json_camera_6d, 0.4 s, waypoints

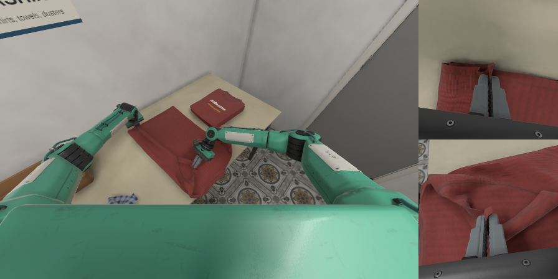R -78 140 765, -51 81 31, -70 -59 41, 5. L -496 -92 951, -26 32 91, 72 -57 40, 3. Base. Head 0 55. Camera 1560, 0 -57 -82
{"right": {"position": [-0.078, 0.140, 0.765], "rotation": [-0.510, 0.010, -0.860, -0.696, -0.592, 0.406], "gripper": 0.005}, "left": {"position": [-0.496, -0.092, 0.951], "rotation": [-0.647, -0.759, 0.077, 0.716, -0.570, 0.403], "gripper": 0.003}, "base": [0.000, 0.000, 0.000], "head": [0.001, 0.958]}

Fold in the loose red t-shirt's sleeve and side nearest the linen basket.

{"right": {"position": [-0.070, 0.138, 0.781], "rotation": [-0.511, 0.011, -0.859, -0.695, -0.593, 0.406], "gripper": 0.006}, "left": {"position": [-0.494, -0.091, 0.955], "rotation": [-0.639, -0.766, 0.078, 0.723, -0.563, 0.400], "gripper": 0.000}, "base": [0.000, 0.000, 0.000], "head": [0.001, 0.957]}
